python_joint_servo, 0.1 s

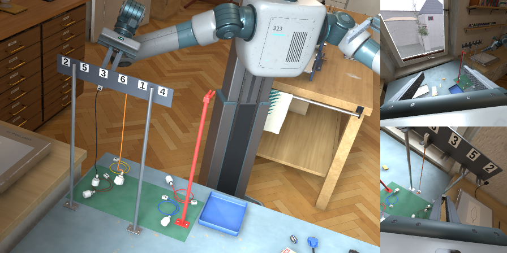R joints -35 51 81 132 -119 100 1, 310 -712 1214, 56 -40 -72, -27 -92 29, 13. L joints 67 34 -13 139 -93 87 36, 471 81 1435, 44 -82 -36, -86 -51 11, 128. Torso joints 841. Camera 1600 -868 1895, -80 29 -53, 25 96 15
right.servo_j([-0.619, 0.890, 1.413, 2.296, -2.077, 1.747, 0.011])
right.gripper.move(0.013)
left.servo_j([1.178, 0.592, -0.234, 2.431, -1.618, 1.521, 0.626])
left.gripper.move(0.128)
torso.move(0.841)

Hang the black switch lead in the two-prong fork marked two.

right.servo_j([-0.553, 0.904, 1.496, 2.240, -2.062, 1.757, 0.109])
right.gripper.move(0.000)
